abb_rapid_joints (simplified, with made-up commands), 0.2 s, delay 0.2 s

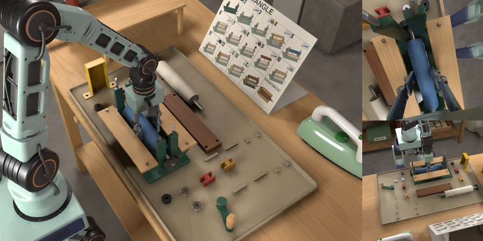R joints -24 14 -14 127 5 39 96, 391 73 97, 1 1 -100, -100 1 -1, 47. Torso joints 368. Base. Camera -9 -695 1112, 37 55 -75, 83 -56 0
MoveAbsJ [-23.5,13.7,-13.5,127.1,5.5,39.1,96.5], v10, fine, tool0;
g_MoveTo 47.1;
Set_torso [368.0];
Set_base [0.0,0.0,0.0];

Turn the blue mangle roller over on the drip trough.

MoveAbsJ [-23.8,11.9,-13.9,126.3,4.7,41.8,97.1], v60, fine, tool0;
g_MoveTo 37.8;
Set_base [-0.1,0.1,0.0];
